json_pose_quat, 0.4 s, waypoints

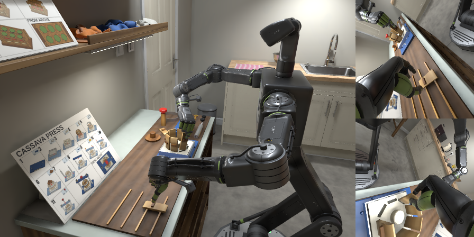R 415 25 132, 15 20 -97, -67 74 5, 0, tips 17 37 124, 17 55 125, 6 45 63, -10 43 56, -22 42 51. L 425 399 82, 35 0 -94, 0 100 1, 26, tips 15 -19 124, 15 -75 125, 7 -44 74, -10 -40 66, -21 -39 60. Base. Camera 161 1078 699, 25 -88 -40, -96 -27 0
{"right": {"position": [0.415, 0.025, 0.132], "rotation": [0.106, -0.357, 0.926, 0.065], "gripper": 0.000, "thumb": [0.017, 0.037, 0.124], "index": [0.017, 0.055, 0.125], "middle": [0.006, 0.045, 0.063], "ring": [-0.010, 0.043, 0.056], "little": [-0.022, 0.042, 0.051]}, "left": {"position": [0.425, 0.399, 0.082], "rotation": [0.178, 0.001, 0.984, 0.002], "gripper": 0.026, "thumb": [0.015, -0.019, 0.124], "index": [0.015, -0.075, 0.125], "middle": [0.007, -0.044, 0.074], "ring": [-0.010, -0.040, 0.066], "little": [-0.021, -0.039, 0.060]}, "base": [0.000, 0.000, 0.000]}

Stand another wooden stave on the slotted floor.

{"right": {"position": [0.415, 0.024, 0.124], "thumb": [0.019, 0.047, 0.121], "index": [0.018, 0.046, 0.122], "ring": [-0.011, 0.043, 0.056]}, "left": {"thumb": [0.015, -0.018, 0.124], "index": [0.015, -0.074, 0.125]}}
